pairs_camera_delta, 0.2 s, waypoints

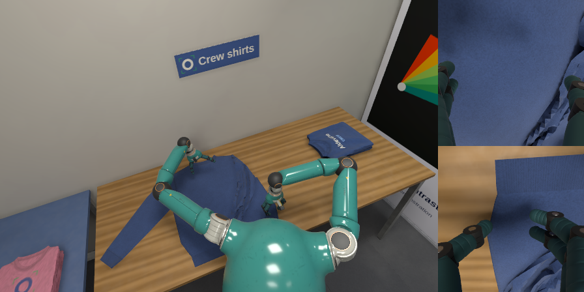R 278 324 1229, 11 73 67, -93 30 -18, 44, tips 0 -31 145, 12 30 146, -12 30 146. L -100 123 1486, 40 59 70, 89 -45 -13, 126, tips 0 75 145, 12 -74 147, -12 -74 147. Base. Camera 1185, -11 -73 -67

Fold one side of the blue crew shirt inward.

R: position x=+0 y=+0 z=+0 grip=-1 thumb thumb_x=+0 thumb_y=-1 thumb_z=+0 index index_x=+0 index_y=+0 index_z=+0 middle middle_x=+0 middle_y=+0 middle_z=+0 | L: position x=+38 y=-7 z=+32 rotation rx=-0.7 ry=-0.5 rz=+0.3 | base forward=+0 left=+0 turn_left=+0.0
